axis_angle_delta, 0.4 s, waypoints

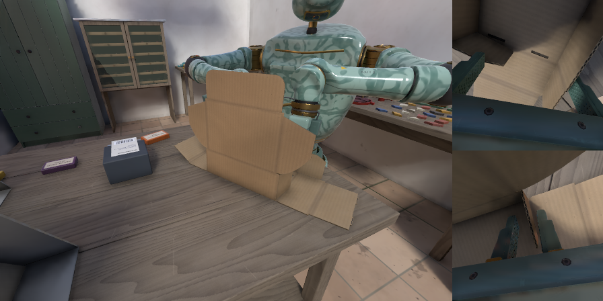R 623 -108 66, 47 -8 -88, -13 -99 1, 26. L 564 118 75, 17 1 -98, -98 -6 -17, 109. Base. Camera 1064 240 365, -72 -50 -48, -57 82 -1

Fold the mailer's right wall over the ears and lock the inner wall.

right position: -0.9 -3.8 4.7; rotation: 0.07 0.98 0.18 5.5; gripper: 2.0
left position: 0.1 0.0 -1.4; rotation: -0.04 0.99 -0.09 3.4; gripper: 11.0
base: 0.0 0.0 0.0
